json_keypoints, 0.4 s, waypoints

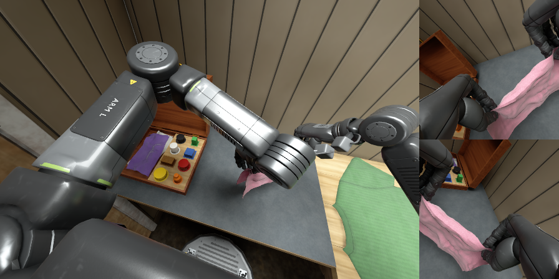R 447 -160 1028, -4 3 -100, 68 73 0, 0, tips 14 34 123, 19 46 124, 4 45 124, -13 47 121, -28 49 109. L 346 -29 1026, 2 -5 -100, -89 -45 0, 0, tips 15 -32 124, 21 -45 124, 6 -46 125, -13 -47 121, -28 -49 110. Base. Head 18 48. Camera 72 22 1432, 63 21 -75, 31 -95 -1
{"right": {"points": [452.0, -164.4, 1147.7, 440.4, -167.6, 1027.9, 454.0, -153.0, 1027.9], "thumb": [14.1, 33.9, 123.3], "index": [19.3, 45.8, 123.9], "middle": [3.6, 44.6, 124.3], "ring": [-12.8, 47.2, 121.2], "little": [-27.7, 48.8, 109.3]}, "left": {"points": [343.3, -22.8, 1146.2, 337.2, -33.4, 1026.4, 355.1, -24.4, 1026.4], "thumb": [15.4, -31.6, 124.3], "index": [20.8, -45.2, 123.7], "middle": [5.5, -45.8, 124.7], "ring": [-12.8, -47.5, 121.2], "little": [-27.6, -49.3, 109.6]}, "base": [0.0, 0.0, 0.000], "head": [0.316, 0.839]}

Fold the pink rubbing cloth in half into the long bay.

{"right": {"points": [452.4, -164.4, 1147.5, 440.8, -167.6, 1027.7, 454.4, -153.0, 1027.6], "thumb": [17.1, 53.9, 115.7], "index": [19.3, 35.3, 119.6], "middle": [4.9, 40.9, 121.7], "ring": [-12.8, 47.1, 121.1], "little": [-27.7, 48.7, 109.4]}, "left": {"points": [343.8, -22.8, 1146.1, 337.6, -33.4, 1026.4, 355.5, -24.4, 1026.3], "thumb": [17.4, -55.2, 116.1], "index": [19.4, -35.2, 118.8], "middle": [5.2, -40.4, 121.3], "ring": [-12.8, -47.7, 121.6], "little": [-27.7, -49.7, 109.6]}, "base": [10.6, 4.2, 0.232]}
